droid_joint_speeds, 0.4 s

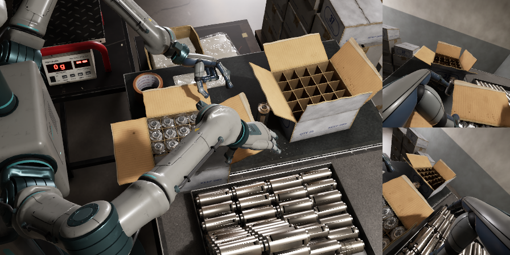R joints 147 44 38 108 85 53 -150, 576 -166 241, 0 0 -100, 98 17 0, 93, tips 15 -10 122, 21 103 119, 4 105 123, -13 105 119, -28 101 98. L joints 139 43 18 114 -43 13 44, 589 112 158, 16 -80 -58, -97 -24 7, 65, tips 15 -7 122, 24 -88 123, 6 -88 123, -9 -32 79, -18 -32 70. Torso joints 776. Camera 279 -681 1147, 16 56 -81, 96 -28 0

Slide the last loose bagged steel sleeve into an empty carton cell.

[0.00, 0.00, 0.00, 0.00, 0.00, 0.00, 0.00, 0.00, 0.000, 0.000, 0.000, 0.000, 0.000, 0.000, 0.000, 0.000, 0.000, 0.000, 0.000, 0.000, 0.000, 0.000, 0.000, -0.73, -0.07, 0.46, -0.67, -0.03, -0.02, 0.15, 0.29, 0.000, 0.000, 0.000, 0.000, 0.000, 0.000, 0.000, 0.000, 0.000, 0.000, 0.000, 0.000, 0.000, 0.000, 0.000, 0.000]
